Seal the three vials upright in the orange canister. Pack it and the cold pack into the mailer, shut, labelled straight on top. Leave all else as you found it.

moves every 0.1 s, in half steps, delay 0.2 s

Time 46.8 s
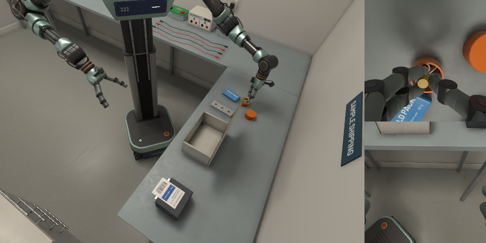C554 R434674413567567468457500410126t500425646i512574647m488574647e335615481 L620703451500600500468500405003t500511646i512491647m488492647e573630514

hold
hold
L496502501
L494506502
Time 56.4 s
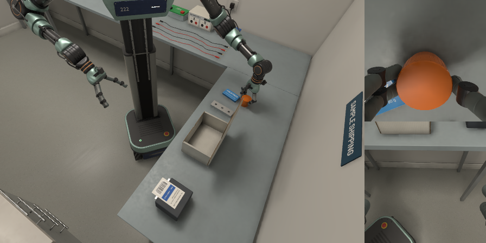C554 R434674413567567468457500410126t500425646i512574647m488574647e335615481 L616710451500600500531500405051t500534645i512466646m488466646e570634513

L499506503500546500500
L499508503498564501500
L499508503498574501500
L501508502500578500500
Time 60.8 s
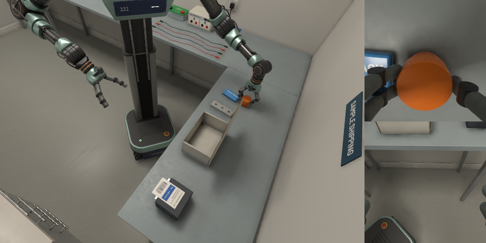C554 R434674413567567468457500410126t500425646i512574647m488574647e335615480 L616711451500600500575500433051t500535645i512467646m488467646e570634512

R519492495480474497500t500512500i500488500m500488500 L494456502500498500500
R527490492471464496500t500511500i500489500m500489500 L481432494500486504500
R530488493466458494500t500508499i500490499m500490499 L462428490502474512500
R531486493461452493500t500507500i500489500m500489500 L445436484503462518500
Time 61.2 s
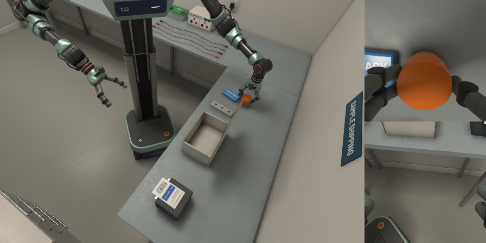C554 R436674412571564470466493406115t500433646i512565647m488565647e336617481 L616707451500600500575500434051t500535645i512467646m488467646e571633515

R533486490457450493500t500506500i500489500m500489500 L432452476503450525500
R536486489452448490500t500506500i500495500m500495500 L417464471505442530500
R539486490445448489500t500507500i500496500m500496500 L410470469506436532500
R539486490440448488500t500502500i500499500m500499500 L406472471508432533500
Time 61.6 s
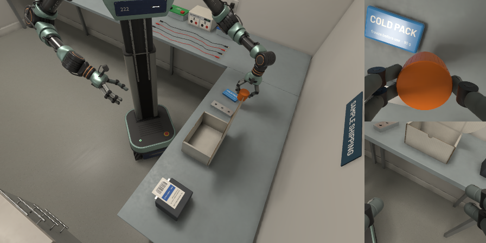C554 R444671410582553479497468405093t500442646i512553647m488553647e344627481 L605694447488599500590511457051t500534645i512467646m488467646e574630517

R537486491435448486500t500506501i500491500m500491500 L402470470511430536500
R535486491434450482500t500501500i500498500m500498500 L403470470515430539500
R533488492431454481500t500503500i500498500m500498500 L408472470521434539500
R533488490428456480500i500503500m500503500 L410472471526438542500
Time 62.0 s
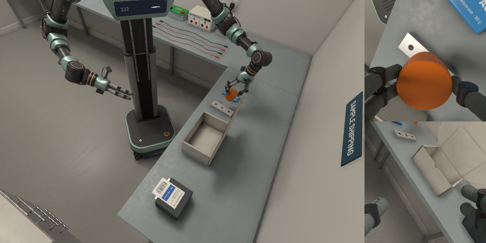C554 R452668408592539493524431432084t500448646i512548647m488548647e356638479 L585688440466594494594535504051t500535645i512467646m488467646e572632516

R533488490428462478500i500502500m500502500 L417474473529444543500
R535488491424464475500 L420476474532446546500
R533488492424468473500 L425478477534450545500
R533488492425470470500 L426478478534452545500
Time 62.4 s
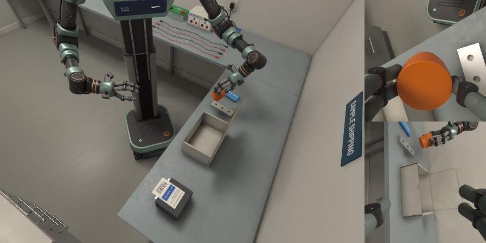C554 R460665406597524507525404484080t500450646i512547647m488547647e369647474 L565682434443581489567554551051t500535645i512467646m488467646e568636514

R533488492424474468500 L423478477536454544500
R533488492423476465500 L421478476538454546500
R529488491428478467500 L421478476542456544500
R527488492434480471500 L414476474550458548500
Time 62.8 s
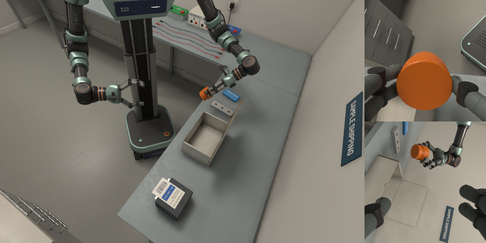C554 R468662404598510520501409542080t500450646i512548647m488548647e383652467 L548677428424562483524552582051t500535645i512467646m488467646e562640511

R519492495451484478500 L413474473554464548500
R512494498469490486500 L413474473558468547500
R504496500483496494500 L410474471562472547500
R499498503 L409474474563478549500
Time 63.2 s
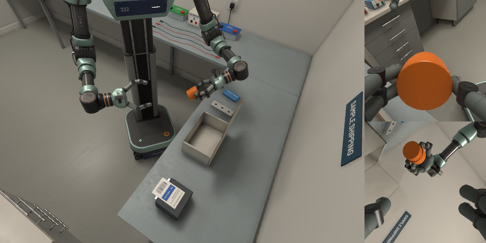C554 R474660403595501531475439576080t500450646i512548647m488548647e393653460 L531672422412542477484521597051t500534645i512467646m488467646e553646510

R496498501500500500500 L412474475563480549500
L411476473563482549500
L417478473560482546500
L428480478553484540500
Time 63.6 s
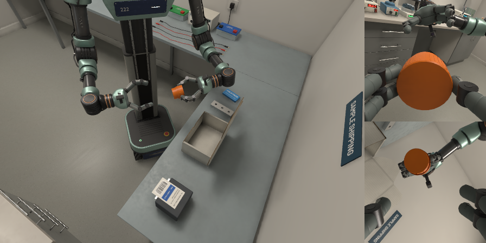C554 R474660403594500533472446579080t500450646i512548647m488548647e394653458 L511666416405520475469468589051t500534645i512467646m488467646e539651505

L446484486542488532500
L463488492527492522500
L484492497512496510500
hold
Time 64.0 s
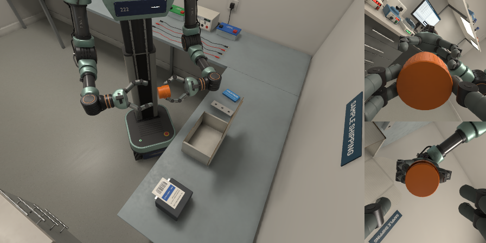C554 R474660402594500533472446579080t500450646i512548647m488548647e394653458 L497662411405504469475431568051t500534645i512467646m488467646e525654504

hold
hold
L499498503
hold
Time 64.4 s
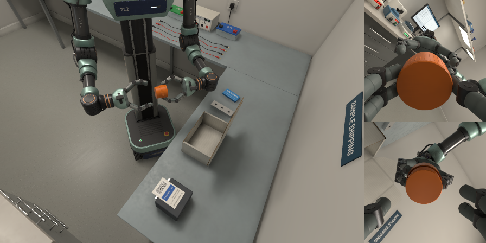C554 R474660402594500533472446579080t500450646i512548647m488548647e394653458 L494661410406500467478424561051t500534645i512467646m488467646e523654504

R500498504
R500498504
R500498504
hold
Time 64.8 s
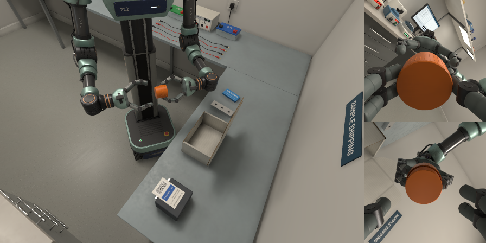C554 R474660403594500533472446579080t500450646i512548647m488548647e394653458 L494661410406500467478424561051t500534645i512467646m488467646e523654504

R499498503
Rt500502500i500499500m500499500
R508502505t500505500i500496500m500496500
R522508509
R532508512i500495500m500495500
R533504513t500502500i500495500m500495500
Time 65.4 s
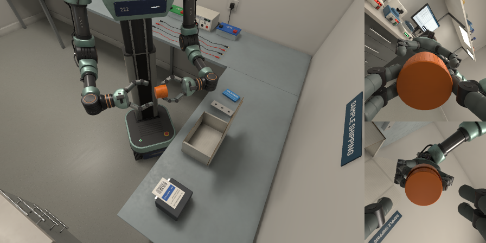C554 R475660403594500533472446579078t500452646i512547647m488547647e394653459 L494661410406500467478424561051t500534645i512467646m488467646e523654504

R530502512
R523500511t500502500
R514498508t500501500
Rt500506499i500495499m500495499
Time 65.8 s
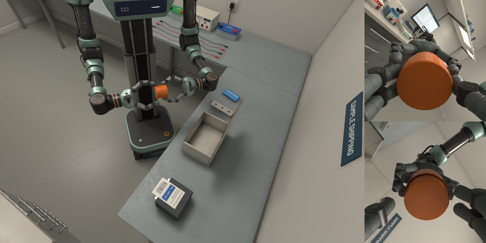C554 R482661405594500533472446579069t500455646i512541647m488541647e401654461 L494661410406500467478424561051t500534645i512467646m488467646e523654504

Rt500500499i500499500m500499500
Rt500501500i500501500m500501500
Rt500502500i500498500m500498500
Rt500505500i500495500m500495500
Rt500505500
Rt500505500i500495500m500495500
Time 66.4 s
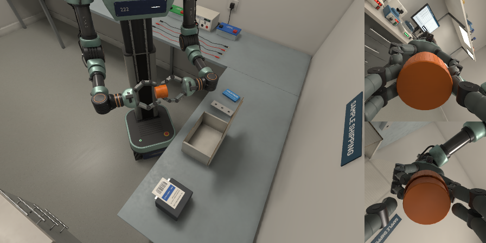C554 R483661406594500533472446579064t500458645i512539647m488539647e402654461 L494661410406500467478424561051t500534645i512467646m488467646e523654504

Rt500505500i500495500m500495500
Rt500505500i500495500m500495500
Rt500505500i500499500m500499500
Rt500502500i500499500m500499500 Lt500469490m500526492
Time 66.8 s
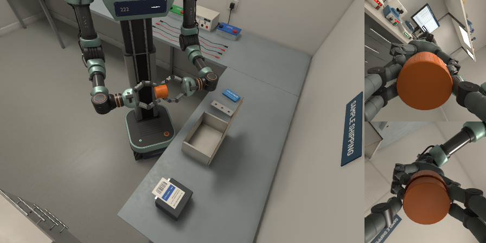C554 R483661406594500533472446579052t500465645i512533647m488533647e402654461 L494661410406500467478424561051t500534645i512467646m488467646e523654504

Rt500513497i500489498m500489498
Rt500525492i500479495m500479495
Rt500531488i500474492m500474492
R501500502517500505500 L499498503488502496500
R500500500539500513500t500531488i500474492m500474492 L499498503473502491500
R498498501564500523500 L499498503456500484500
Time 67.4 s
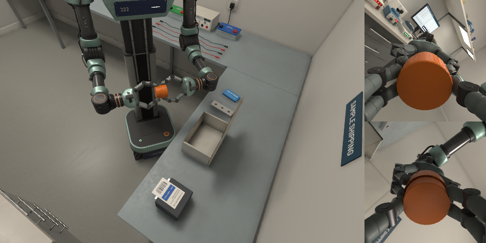C554 R483661406594500533472446579045t500469645i512531647m488531647e402654461 L494661410406500467478424561051t500534645i512467646m488467646e523654504

R498498501585500533500 L499498503441500479500
R499498503594500535500 L500498504434500478500
R499498503598500534500 L500498504432500476500
R498500501601500535500 L499498503432500476500
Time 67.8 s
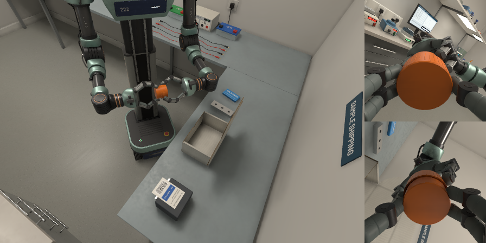C554 R483661406594500534486409540045t500469645i512531646m488531646e402654461 L494661410406500467471454584051t500534645i512466646m488467646e523654504

R500498500601500535500 L501498502431500474500
R500498500599500536500 L501498502431500474500
R498498501601500537500 L500498504429502475500
R498498501601500537500 L500498504429502475500
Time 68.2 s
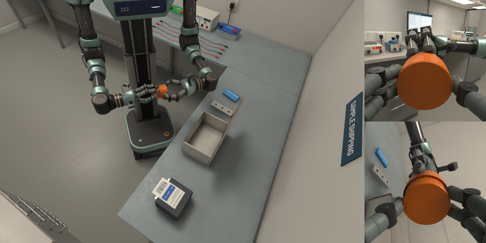C554 R483661406594500534511406469045t500469645i512531646m488531646e402654461 L494661410406500466466505594051t500534645i512466646m488467646e522654504

R498498501599500536500 L500498504432502476500
R498500501599500536500 L500498504433500476500
R498500501599500536500 L500498504433500476500
R498498501599500536500 L500498504431502474500
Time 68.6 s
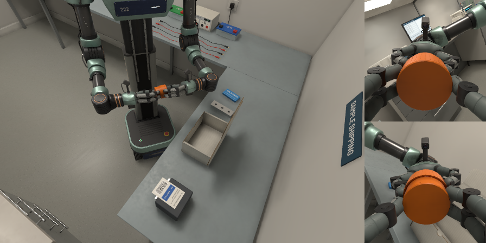C554 R483661406594500534529449419045t500469645i512531646m488531646e402654461 L494661410406500467471551581051t500534645i512467646m488467646e522654504

R498498501601500537500 L500498504429502475500
R500500500599500536500 L501498504432502476500
R500500500599502536500 L501498504432500476500
R497500499599502538500 L500496504431500474500
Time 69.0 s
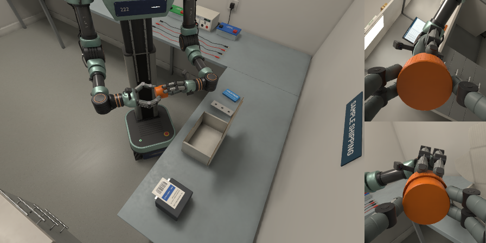C554 R483661406594500534533524409045t500469645i512531646m488531647e402654461 L494661410406500467484588545051t500535645i512467646m488467646e522654504

R498500501599500538500 L500496504432500476500
R498500501588500531500 L500496504439502480500
R497500499569502526500 L501496504451502484500
R497500499542502516500 L501496504471500490500
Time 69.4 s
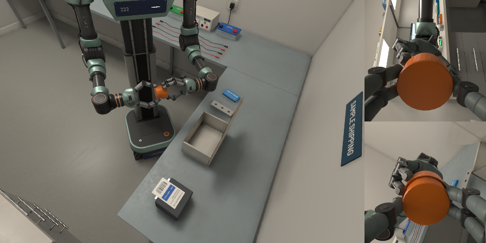C554 R484661406594500534518585450045t500469645i512531646m488531646e403654461 L494661410406500467501600497051t500535645i512467646m488467646e522654504

R498500501517500506500 L500496504488500496500
hold
hold
R497502499503502501500 L501496504497500499500
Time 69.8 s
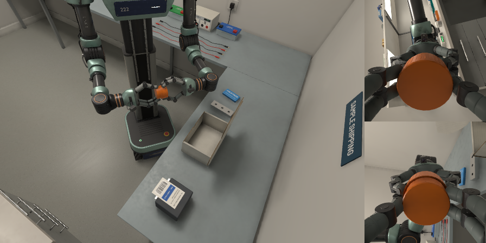C554 R484661406594500534507598483045t500469645i512531646m488531646e403654461 L494661410406500467510596473051t500535645i512467646m488467646e522654504

R497502499508502504500 L501496504493500498500
R496500501513500506500 L500496504491500499500
R496500501515500507500 L500496504489502498500
R498500501517500506500 L501496504486502497500
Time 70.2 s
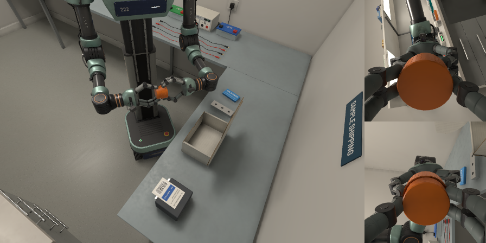C554 R484661406594500533506599485045t500469645i512531646m488531646e403654461 L494661410406501466511595472051t500535645i512467646m488467646e522654504

R498500501517500506500 L501496504486500497500
R497500499517500506500 L501496504488500496500
R498500501517500506500 L500496504488502496500
R496500501515500505500 L500496504489502498500
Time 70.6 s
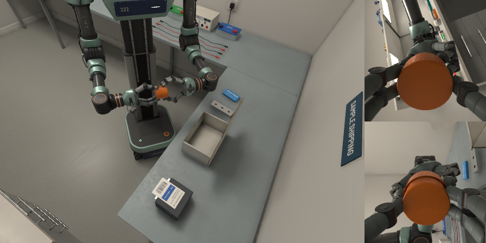C554 R484661406594500534501600499045t500469645i512531646m488531646e403654461 L494661410406500466514592463051t500535645i512467646m488467646e522654504

R496500501510502503500 L501496504491500499500
R497502499508502504500
R499498503498498501500 L499498503500500500500
R499498503497498499500
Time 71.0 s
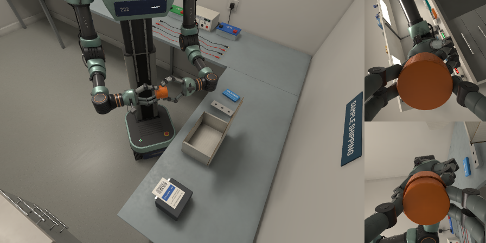C554 R484661406594500534498600506045t500469645i512531646m488531646e403654461 L494661410406500467515590458051t500535645i512467646m488467646e522654504

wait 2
R499498503
hold
L499498503496502500500
R499498503505500502500 L499498503493502498500
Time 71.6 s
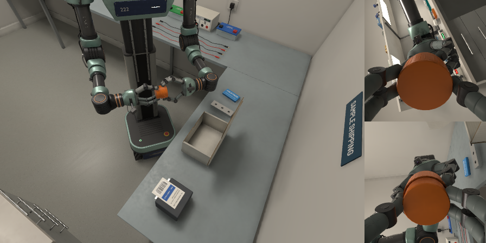C554 R484661406594500534498600505045t500469645i512531646m488531646e403654461 L494661410406501467515590459051t500535645i512467646m488467646e522654504

R499498503507500502500 L501498502493500498500
R499498503507500502500 L501498502493500498500
R499498503507500502500 L499498503493500498500
R499498503507500502500
